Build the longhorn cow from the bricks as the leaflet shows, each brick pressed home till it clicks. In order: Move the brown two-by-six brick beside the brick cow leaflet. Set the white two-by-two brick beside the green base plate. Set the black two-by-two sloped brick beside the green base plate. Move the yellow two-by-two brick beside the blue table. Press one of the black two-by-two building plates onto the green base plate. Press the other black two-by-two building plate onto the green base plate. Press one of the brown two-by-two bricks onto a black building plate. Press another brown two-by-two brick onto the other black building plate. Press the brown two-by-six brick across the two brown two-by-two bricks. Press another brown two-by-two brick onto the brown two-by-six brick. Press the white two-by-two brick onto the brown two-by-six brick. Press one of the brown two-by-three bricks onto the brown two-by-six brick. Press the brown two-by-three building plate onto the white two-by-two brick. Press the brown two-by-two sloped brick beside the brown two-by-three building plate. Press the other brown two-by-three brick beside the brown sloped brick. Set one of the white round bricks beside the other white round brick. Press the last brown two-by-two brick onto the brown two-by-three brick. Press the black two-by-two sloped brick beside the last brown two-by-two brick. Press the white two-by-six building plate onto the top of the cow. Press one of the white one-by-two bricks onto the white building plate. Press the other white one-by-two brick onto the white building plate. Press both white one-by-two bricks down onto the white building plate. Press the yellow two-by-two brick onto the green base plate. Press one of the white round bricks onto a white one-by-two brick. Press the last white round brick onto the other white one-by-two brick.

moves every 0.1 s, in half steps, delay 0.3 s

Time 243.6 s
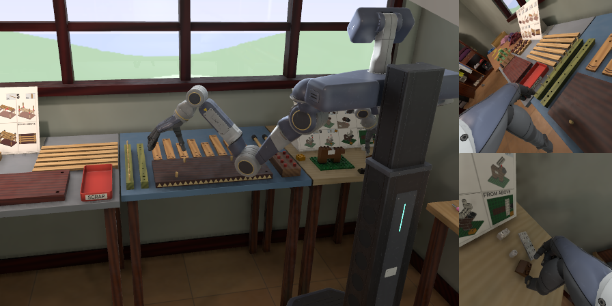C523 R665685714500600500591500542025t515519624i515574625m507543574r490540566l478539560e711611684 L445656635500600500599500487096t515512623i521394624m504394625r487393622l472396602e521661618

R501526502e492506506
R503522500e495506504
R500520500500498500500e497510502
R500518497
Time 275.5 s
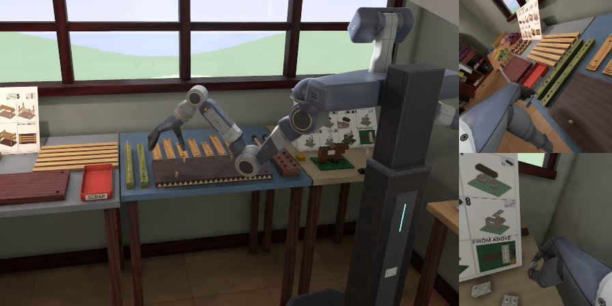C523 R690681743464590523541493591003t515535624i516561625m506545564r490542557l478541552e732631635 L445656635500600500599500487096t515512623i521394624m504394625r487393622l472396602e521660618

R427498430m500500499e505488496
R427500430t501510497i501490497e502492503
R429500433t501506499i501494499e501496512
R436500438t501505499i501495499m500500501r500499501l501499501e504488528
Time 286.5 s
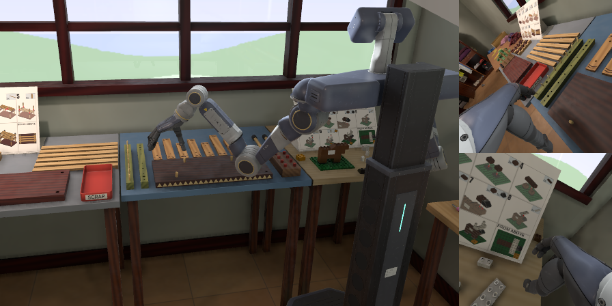C523 R695678751477597510490487599048t515517624i523580625m506580625r490540565l479539559e704663653 L445656635500600500599500487096t515512623i521394624m504394625r487393622l472396602e521660618

R476518598r500499500l500499500
R470516588503498498500r500500501l500500501
R473514575503498498500
R479510557
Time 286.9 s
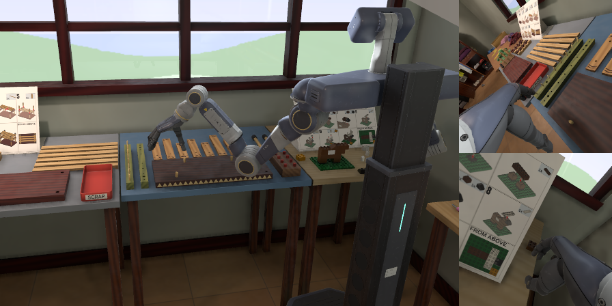C523 R696681772479597509482487597044t515518624i523577625m506577625r490540565l479539559e703652671 L445656635500600500599500487096t515512623i521394624m504394625r487393622l472396602e521660618

R487508538502500499500
R493504521
hold
R499498498
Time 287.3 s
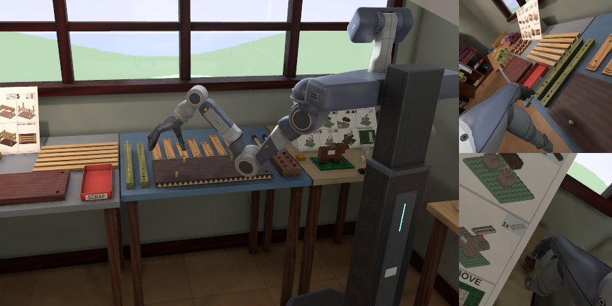C523 R690684788479597509480487597046t515516624i523577625m506578625r490540566l479539560e697644683 L445656635500600500599500487096t515512623i521394624m504394625r487393622l472396602e521660618

hold
hold
hold
hold
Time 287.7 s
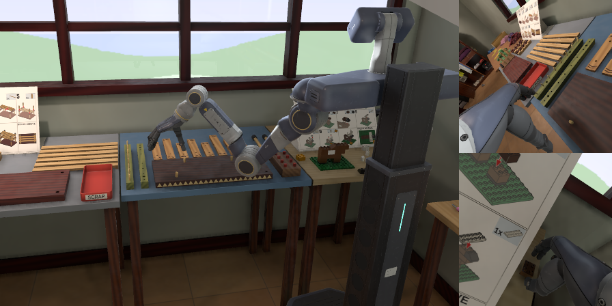C523 R690685790480597509480486597046t515516624i523577625m506578625r490540566l479539560e696643683 L445656635500600500599500487096t515512623i521394624m504394625r487393622l472396602e521660618

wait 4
R498502501497500492500
R495506504493498485500
R492510506491498479500
R492514506490498477500
R494514505492498481500
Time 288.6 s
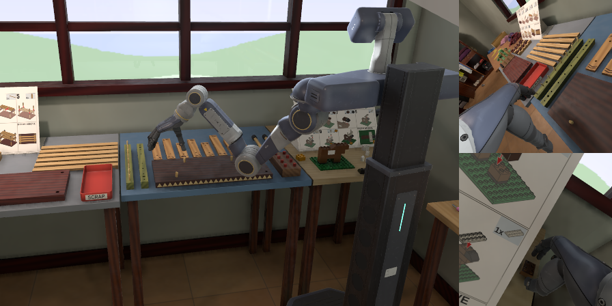C523 R690685790483598508480489597046t515516624i523577625m506578625r490540566l479539560e695642685 L445656635500600500599500487096t515512623i521394624m504394625r487393622l472396602e521660618

R496518501494500487500
R499520498498500494500
R500520497500500497500
R500512497
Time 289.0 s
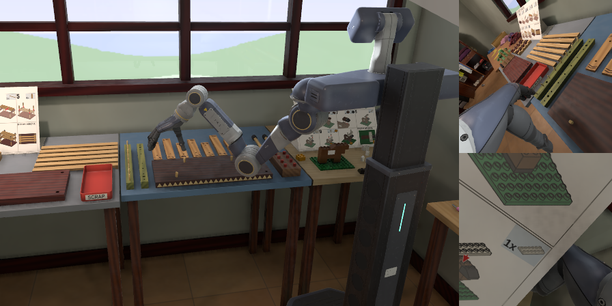C523 R689689791498600501477499597046t515516624i523577625m506578625r490540566l479539560e692638689 L445656635500600500599500487096t515512623i521394624m504394625r487393622l472396602e521660618

hold
hold
R500498497t500504500i500496500m500497500
Rt500512500i500488500m500489500
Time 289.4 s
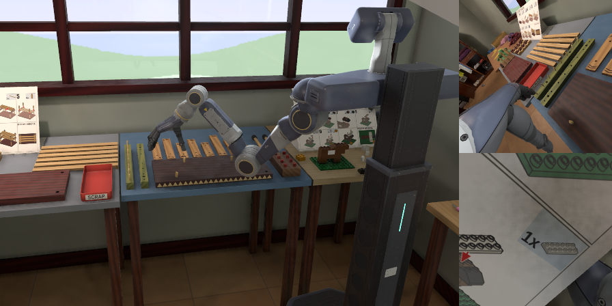C523 R689693791500600500477500597046t515516624i523577625m506578625r490540566l479539560e691639689 L445656635500600500599500487096t515512623i521394624m504394625r487393622l472396602e521660618

Rt500512500i500488500m500489500
Rt500511500i500493500m500489500
Rt500499500i500499500m500501500
Rt501512497i499494498m500496498r500500499l500500498
Rt502525491i498487496m499490495r500500497l501500497
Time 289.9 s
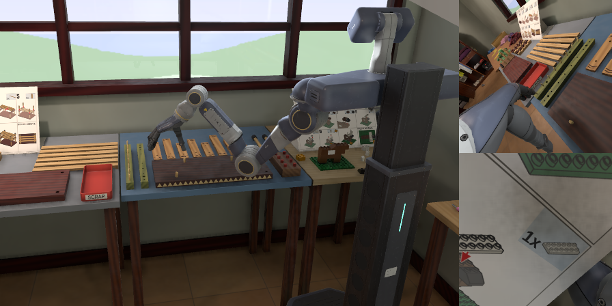C523 R689693791500600500477500597029t515524625i524568626m506568625r490540566l479539560e691639689 L445656635500600500599500487096t515512623i521394624m504394625r487393622l472396602e521660618

Rt504534487i498483495m499485494
Rt504532488i498483495r500500497l501501497
Ri498481494m500484494r500500497
Rr500500497l500500498
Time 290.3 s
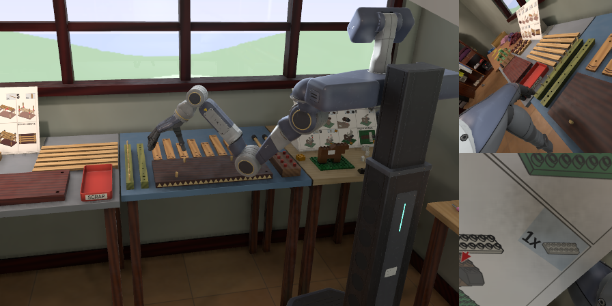C523 R689693791500600500477500597026t515526624i523567625m506568625r490540564l479539558e691639689 L445656635500600500599500487096t515512623i521394624m504394625r487393622l472396602e521660618

Rt504532487r500500497l500500498
hold
Rr500501497l500501498
hold
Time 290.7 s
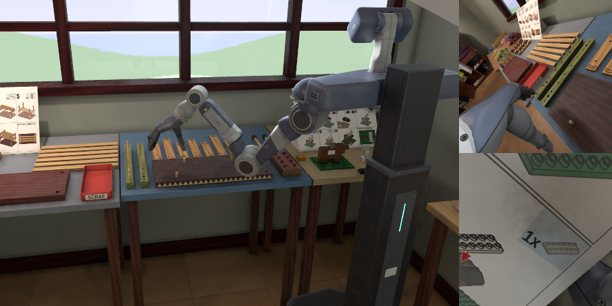C523 R689693791500600500477500597026t515526624i524566625m507567625r490540561l479540555e691639689 L445656635500600500599500487096t515512623i521394624m504394625r487393622l472396602e521660618

hold
Rr500501498l500501498
hold
hold
R499480496t504531488i497482494r499501499e510492500
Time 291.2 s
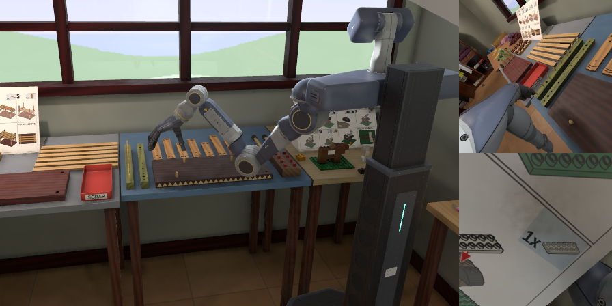C523 R689693791500600500477500597025t515527624i524567625m507568625r490541557l478541551e691639689 L445656635500600500599500487096t515512623i521394624m504394625r487393622l472396602e521660618

R501466489
R509468473
R516480452
R524484430
R529482414
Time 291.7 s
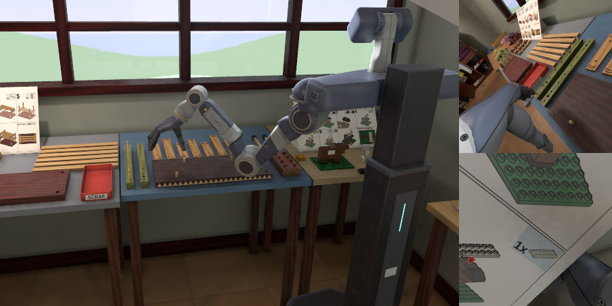C523 R690688789500600500478500597026t515527624i523567625m507567625r490542556l478542551e696640686 L445656635500600500599500487096t515512623i521394624m504394625r487393622l472396602e521660618

R527480402
R523478397e535540421
R508476397
R486472399
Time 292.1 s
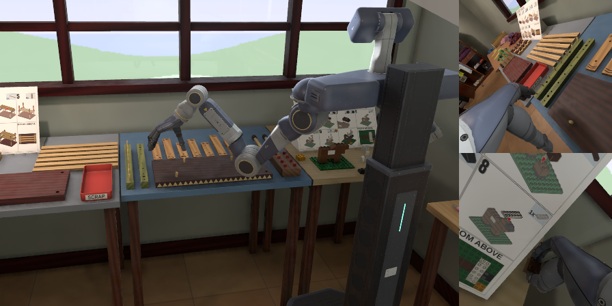C523 R695684771501600501478499597026t515527624i523567625m507567625r490542556l478542551e705651670 L445656635500600500599500487096t515512623i521394624m504394625r487393622l472396602e521660618

R458472408
R435472421
R423472431e486522476
R415472437e486516486
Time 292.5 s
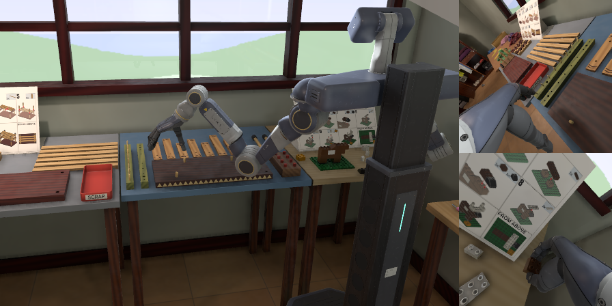C523 R692678749501600501478499597026t515527624i523567625m507567625r490542556l478542551e707660654 L445656635500600500599500487096t515512623i521394624m504394625r487393622l472396602e521660618

R413474439498500501500e483516495
R412474440e481514502
R413474441e482510509
R414472440e482504516
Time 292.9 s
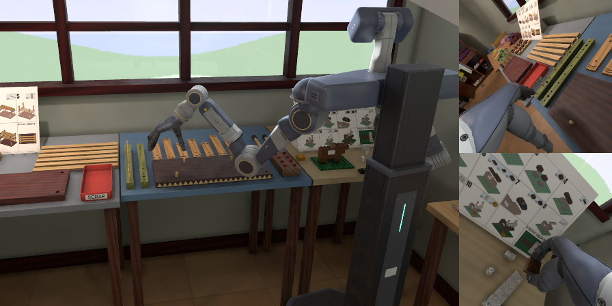C523 R674672735500600501478499598026t515527624i523567625m507567625r490542556l478542551e703665650 L445656635500600500599500487096t515512623i521394624m504394625r487393622l472396602e521661618

R414474440e481502525
R414474440498502501500e482496535
R414474440
R416472442
